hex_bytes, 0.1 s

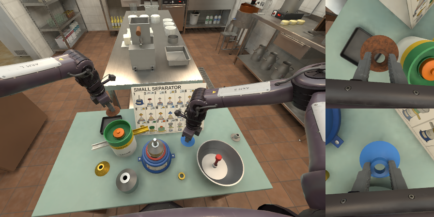R 139 623 339, 0 100 1, 54 -1 84, 30. L -274 510 454, 14 99 10, 62 -1 -78, 29. Base. Camera 717, 0 75 66, 100 0 0

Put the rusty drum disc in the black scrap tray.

800800800800800800FFF7807618DF800800800FEF800800800
